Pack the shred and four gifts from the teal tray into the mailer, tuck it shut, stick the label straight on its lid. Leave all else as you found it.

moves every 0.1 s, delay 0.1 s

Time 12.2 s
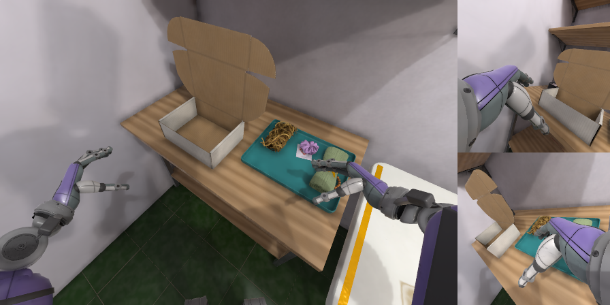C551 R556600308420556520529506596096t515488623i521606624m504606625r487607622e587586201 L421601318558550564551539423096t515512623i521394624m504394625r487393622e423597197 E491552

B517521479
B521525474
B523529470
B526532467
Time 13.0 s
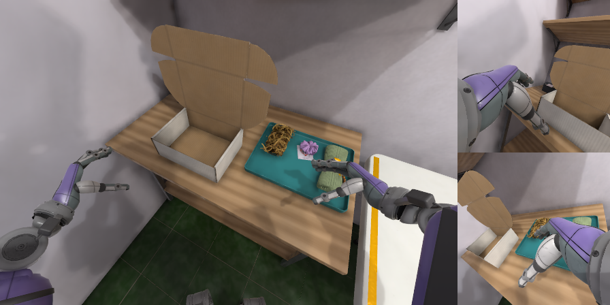C551 R556600308420557520529506596096t515488623i521606624m504606625r487607622e587586201 L422601318558550564552538423096t515512623i521394624m504394625r487393622e424597197 E491552

B528535464
B527533465
B525530468
B522528470
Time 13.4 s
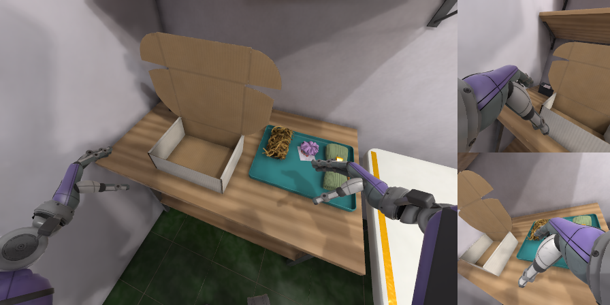C551 R557600308420557520529506596096t515488623i521606624m504606625r487607622e587586201 L422601318558550564552538423096t515512623i521394624m504394625r487393622e424596197 E491552

B518524476
B515519481
B512514485
B507509490
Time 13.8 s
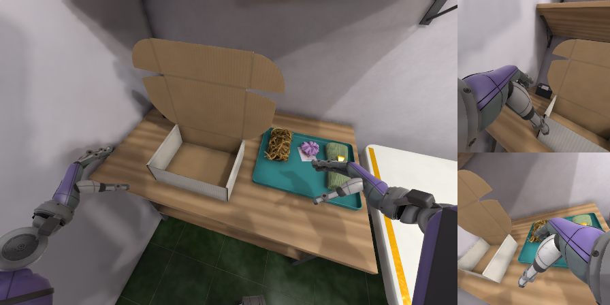C551 R557600308420557520529506596096t515488623i521606624m504606625r487607622e587586201 L422601318558550564552538423096t515512623i521394624m504394625r487393622e424596197 E491552

hold
hold
hold
hold
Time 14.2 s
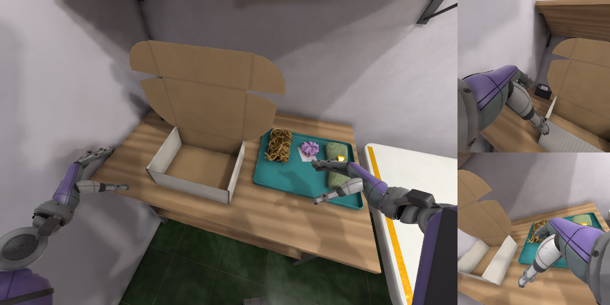C551 R556600308420557520529506596096t515488623i521606624m504606625r487607622e587586201 L422601318558550564551538423096t515512623i521394624m504394625r487393622e424596197 E491552

hold
hold
hold
R501502509503496498500t500503501i500497501m500497500r500497500
